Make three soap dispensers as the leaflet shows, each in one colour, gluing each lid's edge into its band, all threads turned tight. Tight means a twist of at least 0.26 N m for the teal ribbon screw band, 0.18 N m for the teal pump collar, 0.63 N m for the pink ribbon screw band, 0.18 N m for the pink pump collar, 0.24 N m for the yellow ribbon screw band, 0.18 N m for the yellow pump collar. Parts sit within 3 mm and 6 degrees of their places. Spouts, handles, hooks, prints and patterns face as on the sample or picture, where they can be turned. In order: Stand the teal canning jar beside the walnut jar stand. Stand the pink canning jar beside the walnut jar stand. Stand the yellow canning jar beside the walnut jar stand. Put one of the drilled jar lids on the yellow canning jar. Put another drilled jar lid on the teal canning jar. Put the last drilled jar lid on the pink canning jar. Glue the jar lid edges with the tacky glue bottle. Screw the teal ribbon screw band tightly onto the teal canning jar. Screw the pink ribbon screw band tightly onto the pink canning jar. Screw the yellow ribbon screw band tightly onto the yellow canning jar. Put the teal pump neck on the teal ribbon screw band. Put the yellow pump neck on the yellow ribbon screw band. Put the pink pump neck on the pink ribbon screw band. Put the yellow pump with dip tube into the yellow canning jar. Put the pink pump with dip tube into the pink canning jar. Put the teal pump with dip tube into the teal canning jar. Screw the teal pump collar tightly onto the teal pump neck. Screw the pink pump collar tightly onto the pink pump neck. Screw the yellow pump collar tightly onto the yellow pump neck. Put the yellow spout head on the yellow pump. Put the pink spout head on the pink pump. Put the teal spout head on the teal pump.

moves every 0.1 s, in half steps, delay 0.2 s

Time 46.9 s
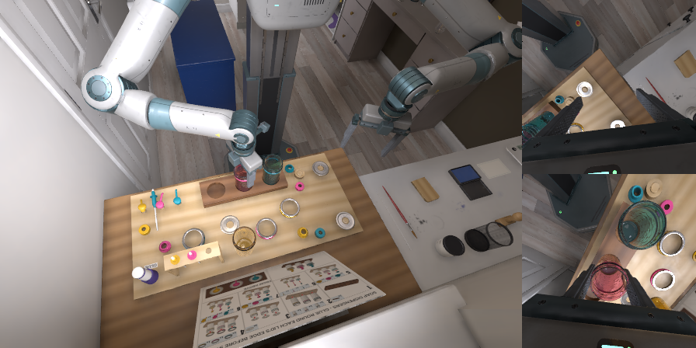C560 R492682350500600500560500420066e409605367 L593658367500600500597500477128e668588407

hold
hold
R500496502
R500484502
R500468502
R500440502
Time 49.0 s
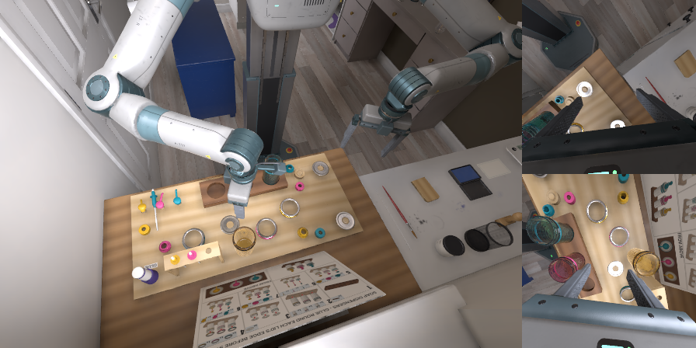C560 R493662316500600501477501403086e418599356 L593658367500600500597500477128e668588407

R504498414498556502500
R500498442498538500500
R499498468496522500500
hold
hold
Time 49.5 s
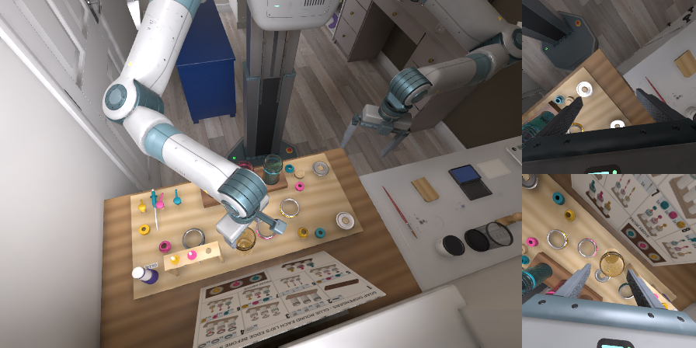C560 R494662295500600501434501425086e430599350 L593659367500600500597500477128e668588407

hold
hold
R500512502
R500528502
R502558504
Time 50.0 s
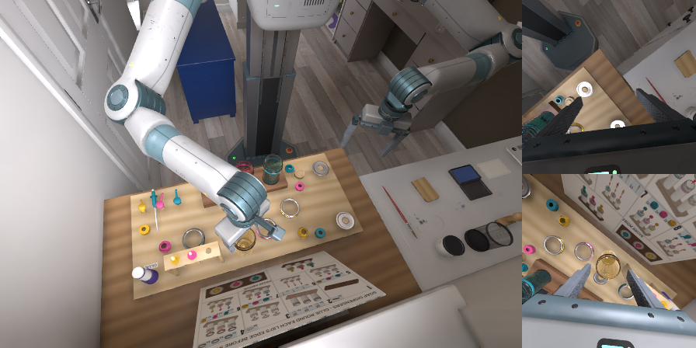C560 R494662293500600500431500428086e431599350 L593658367500600500597500477128e668588408

R502580504e518526509
R502590506
R500584504
R500566504
R498546504
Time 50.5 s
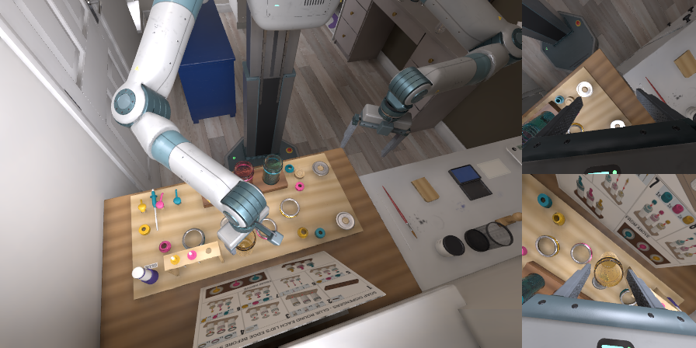C560 R494674293500600500431500428086e432603352 L593658367500600500597500477128e668588408

R498526502
hold
hold
hold
hold
